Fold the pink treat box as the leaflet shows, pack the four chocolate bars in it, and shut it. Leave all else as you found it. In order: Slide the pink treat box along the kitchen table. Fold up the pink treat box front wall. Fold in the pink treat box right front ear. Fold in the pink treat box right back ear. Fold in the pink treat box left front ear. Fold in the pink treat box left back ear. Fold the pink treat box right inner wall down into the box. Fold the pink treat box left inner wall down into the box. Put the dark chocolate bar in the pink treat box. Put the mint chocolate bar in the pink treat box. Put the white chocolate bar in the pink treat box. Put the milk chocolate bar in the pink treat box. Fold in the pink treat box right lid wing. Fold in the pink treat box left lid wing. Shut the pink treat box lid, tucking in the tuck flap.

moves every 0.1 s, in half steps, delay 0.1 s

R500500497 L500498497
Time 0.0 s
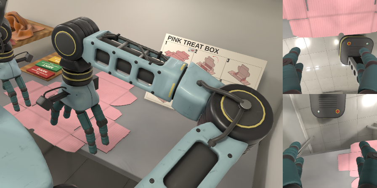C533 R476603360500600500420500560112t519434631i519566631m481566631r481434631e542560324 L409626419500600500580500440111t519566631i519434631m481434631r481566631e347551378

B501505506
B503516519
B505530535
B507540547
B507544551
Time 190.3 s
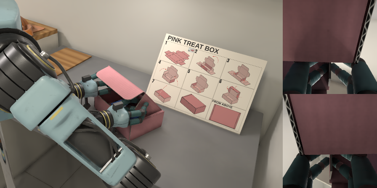C533 R517632428581501558442494581000t519495631i519508631m481508630r481494630e507606333 L484632468573500568432507573000t519507630i519493630m481492630r481506630e379619470

hold
Lt500491496i500513494m500510495r500487493
L498500499t500497499i500504498m500503499r500496498
Lt500501500i500499500m500499500r500501500
Lt500503500i500497500m500496500r500503500
Lt500505500i500495500m500495500r500504500
Lt500518500i500482500m500482501r500519500
Lt500529499i500472500m500471501r500534498
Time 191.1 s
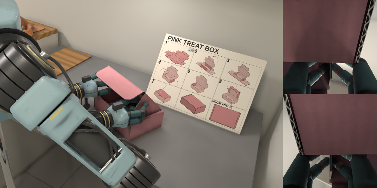C533 R517632428581501558442494581000t519495631i519508631m481508630r481494630e507606333 L484632468573500568432506573011t519515631i519487631m481486630r481513631e379619470

Lt500532498i500475500m500476501r500529499
Lt500516499i500483500r500516499
Lt500503500r500504500
Lt500496501
L495500496
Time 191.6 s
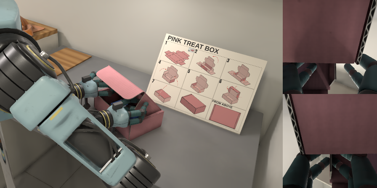C533 R517632428581501558442494581000t519495631i519508631m481508630r481494630e507606333 L484632468573500568432506573061t519540630i519463631m481463631r481539630e379619470

L490500490m500499500
L470500473
L452498457
L440498443
L434498448500498500500
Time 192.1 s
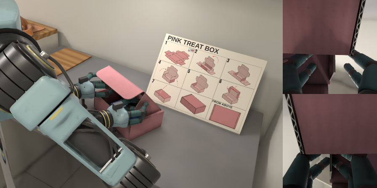C533 R517631428581501558442494581000t519495631i519508631m481508630r481494630e507606333 L479632464573500568432506573059t519538631i519462631m481462631r481538631e375619468

L425496494501486498500
L414494548501470498500e458482509
L409490592501450498500e467484510
L417486611496440502500
L455476604473460512500
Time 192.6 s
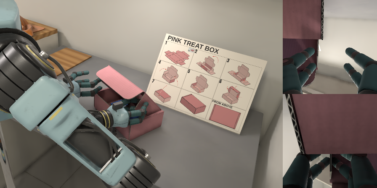C533 R517631428581501558442494581000t519495631i519508631m481508630r481494630e507606333 L462630471558501582418506557060t519538631i519462631m481462631r481538631e368617469

L500468587448490523500
L533460572426516529500
L550454560416528529500
L554446545411526529500e527446575
L554440528408516526500e562466561
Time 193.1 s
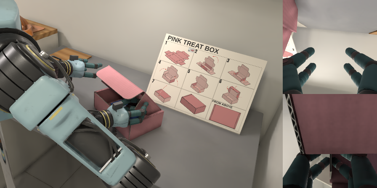C533 R517631428581501558442494581000t519495631i519508631m481508630r481494630e507606333 L465626486554542573417513554060t519538631i519462631m481462631r481538631e367608480

Ri500482491r500516492 L548434499409496525500
L542432474412474524500
L537430450416458525500e678494513
R498500499 L534432438422448527500e661418558
L531432436428440529500e633360582
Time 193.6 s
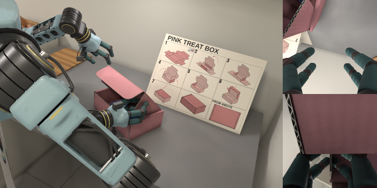C533 R517631428581501558442494581000t519495631i519508631m481508630r481494630e507606333 L474614484538584539409527531060t519538631i519462631m481462631r481538631e394605486

L525436439432432531500e608344573
L531448431438424529500e601368538
L546462415448418526500e604398505
L561480398458414523500e606422482
L569498387467414520500e605432466
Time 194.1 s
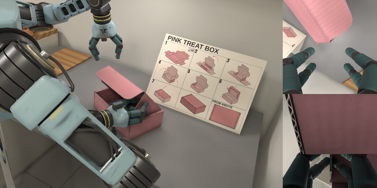C533 R517632428581501558442494581000t518495631i519508631m481508630r481494630e507606333 L481604469509599510404512476060t519538631i519462631m481462631r481538631e417581493

L571524388478426516500e592444461
L565546396486442512500e578454459
L547546428492462507500e550470470
L526532459e525486484
L509518484e509492494
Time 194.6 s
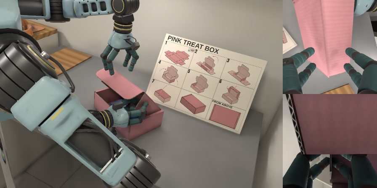C533 R517632428581501558442494581000t518495631i519508631m481508630r481494630e507606333 L494609449497600499421497439060t519538631i519462631m481462631r481538631e431572486

hold
hold
hold
R498500499t500510495i500485493m500486493r500513493 L500512500495500504500
R498500496501498498500t500504499i500494498m500495498r500505498 L502520501491500508500e505498496
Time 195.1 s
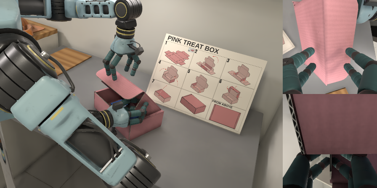C533 R517632428581501558442494581000t518495631i519508631m481508630r481494630e507606333 L494610448497600498423497437060t519538631i519462631m481462631r481538631e431572486

R495500494t500499500i500501500m500501500r500499500 L502528501489500512500e506498495
R487498490t500497500i500503500m500503500r500497500 L503528502490498513500e508498493
R468498476t500495500i500505500m500504500r500495500e498502493 L502520501493498510500e506500495
R446498462t500483499i500515500m500516500r500483500e494506488
R432498451t500481498i500512500m500514500r500485500 L497504500
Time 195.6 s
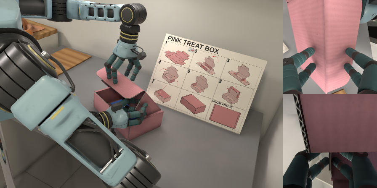C533 R514632426581500559441494581006t518490632i519512631m481512631r481491630e507606332 L495615448490599492424487437060t519538631i519462631m481462631r481538631e432572485

R436498445500502500500t500483498m500509500
R477496430500514500500t500495500r500495500
R526492415500528500500t500502501 Lt500500501
R565490406501548498500 Lr500500501
R581486411500558503500t500503500e479510462
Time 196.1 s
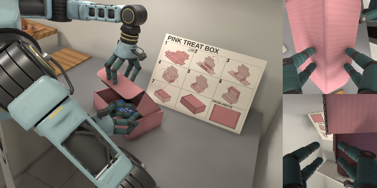C533 R509631412585501552448494585032t518475631i519523631m481523631r481477631e505607325 L495615448489599491424486437060t519538631i519462631m481462631r481538631e432572485

R571488438496536525500e485494444
R552490471493502550500t500501500
R536490495491470568500
R526492509493454577500 Lr500500499
R520492513495448581500 Lt500500499
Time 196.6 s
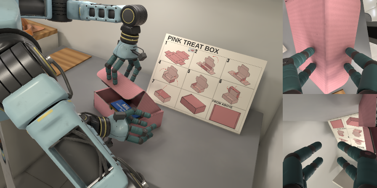C533 R522630404583531546457486589030t518477631i519523631m481523631r481477631e506598310 L495615448489599491424486437060t519538632i519462631m481462631r481538632e432572485

R516494515495446584500
R514496515494446585500
R511496518494446585500
R510496523498450583500
R511498528500454580500
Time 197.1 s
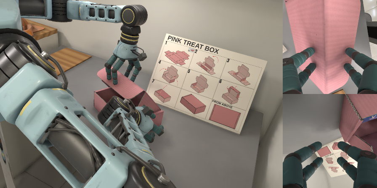C533 R524633407539567563443464574030t518477631i519523631m481523631r481477631e509575298 L495615448489599491424486437059t519538631i519462631m481462631r481538631e432572485

R511504536501454578500
R508514543500452580500
R500522550501450583500
R492524554501448583500
R486516545504458568500
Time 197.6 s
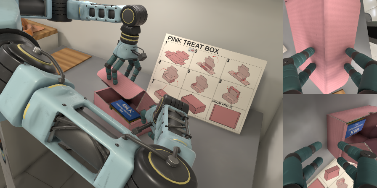C533 R524638414471573562452433556030t518477631i519523631m481523631r481477631e516579310 L495615448490599492424487437060t519538631i519462631m481462631r481538631e432572485

R486504529 Lt500500501
R489498514503488520500
Lr500499501
Lt499499500
hold
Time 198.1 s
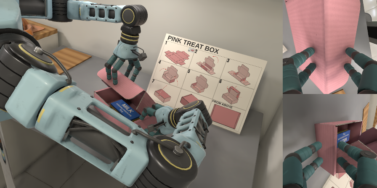C533 R522639418451564559459424550030t518477631i519523631m481523631r481477631e518584318 L495615448490599491424486437060t519538632i519462631m481462631r481538631e432572485

R497500500500500500500
hold
hold
L496500502t501500500r500500499
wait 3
R488514509 L496498505501502498500
R481528516 L497500508504502495500
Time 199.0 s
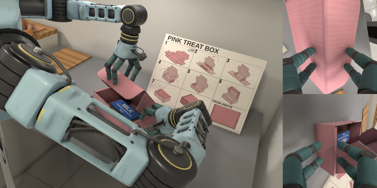C533 R522640418451564559459423550030t518477631i519523631m481523631r481477631e518584318 L495615449490599492424487437060t519538631i519462631m481462631r481538631e432572485

R481538516 L495510506511502486500
R486536512 L492524501518500479500
R492526504 L488536496520500477500t500499499
L488542493517500478500r500500501
L492544497513500482500
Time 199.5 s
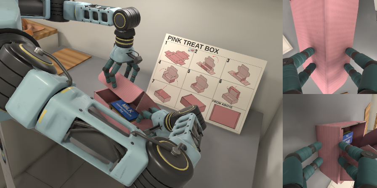C533 R520644420451564559459423549033t518477631i519526631m481526631r481477631e517587320 L494620449502600502423502437060t519538631i519462631m481462631r481538631e428573488

Ri500497500m500497500 L499546502511500486500
Ri500496500m500496500 L504546505508500489500
Ri500495500m500495500 L504546505508500489500r500498500
Ri500494500m500494500 L500546503512500484500t499499501
L496544499516500482500r500497500
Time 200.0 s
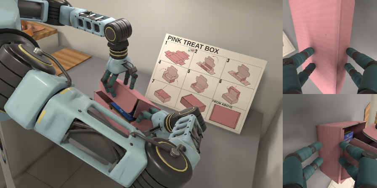C533 R520645420451563560460423549033t518477631i519526631m481526631r481477631e517587320 L495628449511599509424514437062t519539631i519461631m481461631r481540631e426577489

Ri500493499m500493500 L488540493508500489500t499498501i500501500
Ri500493499m500493500 L483534490500500500500t500498500i500502500m500502500
Ri500492499m500492499 L480530487489500512500t500494500i500509500m500509500r500492500
L480526487483500520500i500511499m500511499r500491499e504508495
Ri500492499m500492499e504496505 L483522490479500524500t501494499
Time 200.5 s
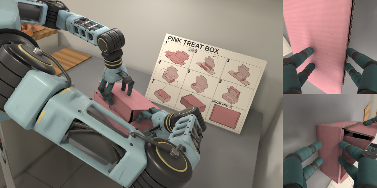C533 R520644420451563560460422549032t518477631i519525631m481525632r481477631e517587320 L492635447512599509424515437058t518537631i519462631m481462631r481537631e425580489

Ri500491499m500491499 L489522492478500526500t501494499i500512499m500512499r500491499
L494522495478500526500t500492499i500513499m500513499r500489499
Ri500491499m500491499 L497522498479500524500i500510499m500510499r500492499
L497516500484500518500t500506501i500492501m500492501r500507501
Ri500491499 Lt500510501i500486501m500485501r500511501
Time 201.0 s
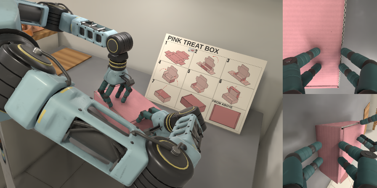C533 R520644420451563560460422549031t518477631i519524632m481524632r481477631e517586321 L490639446496600497423495437039t518529631i519474630m481474630r481527630e427581487

Rm500491498 Li500483501m500482501r500511501
Ri500490498m500491498 Lt500504500i500484501m500483501
Rm500491498 Li500486501m500485501
Rm500491498 Li500487501m500486501
Rm500491498 Li500489500m500488500
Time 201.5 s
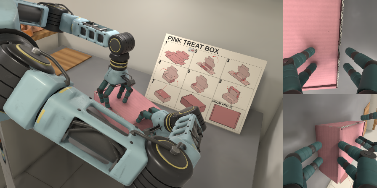C533 R520644420451563560460422549031t518477631i519524631m481524631r481477631e517586321 L490638445495600495423493437060t519538631i519462631m481462631r481537631e427581486

R496512502497500498500 Lm500489500
hold
Rm500491498 Lm500492500
R497506500i500490498 L499502504i500496500
R507478488 L493468512498504503500i500498501
R520448473 L484434525499508502500i500499501m500493500
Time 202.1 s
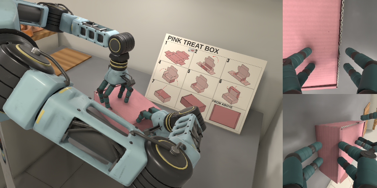C533 R520644420451563560460423549030t518477631i519523631m481523631r481477631e517586320 L490638445494600496423493437066t519538631i519456631m481458631r481538631e427581487

R539430452i500492498 L460420547498520499500i500504500m500502500
R551426431i500503500m500503500 L435428571501530496500i500507500m500507500
R560432420i500507501m500507501 L419446589502538494500m500508500
R561442421i500508501 L415456601504542495500m500506500e393466557
R546460442m500505501 L413462607504544495500
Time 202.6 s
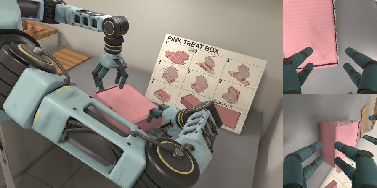C533 R529632408452564559459424550026t518477631i519519630m481519630r481477631e516579311 L481625457496600496413495451061t519538631i519460631m481459631r481538631e413575496

R527478468i500503501 L411462609504546495500
L410464607504546495500
R501496496 L415464601504542495500
L435474574502532497500
hold
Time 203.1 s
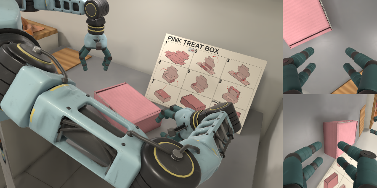C533 R534628403451564559459423550030t518477631i519523631m481523631r481477631e516577310 L464618478500600499402500478060t519538631i519461631m481461631r481538631e390569503

hold
hold
hold
hold
hold
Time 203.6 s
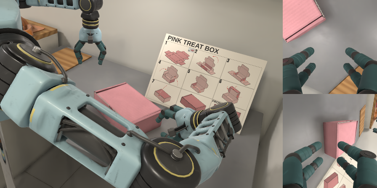C533 R534628403451564559459423550030t518477631i519523631m481523631r481477631e516577310 L462617482500600500401500484060t519538631i519461631m481461631r481538631e388569503

hold
hold
hold
hold
hold
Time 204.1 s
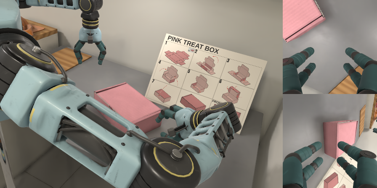C533 R534628403451564559459423550030t518477631i519523631m481523631r481477631e516577310 L461617482500600500401500484060t519538631i519461631m481461631r481538631e388569503

hold
hold
hold
hold
hold
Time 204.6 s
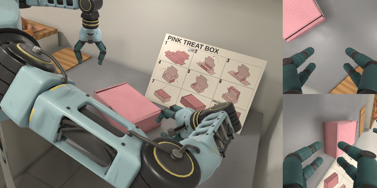C533 R534628403451564559459423550030t518477631i519523631m481523631r481477631e516577310 L461617482500600500401500484060t519538631i519461631m481461631r481538631e388569503

done
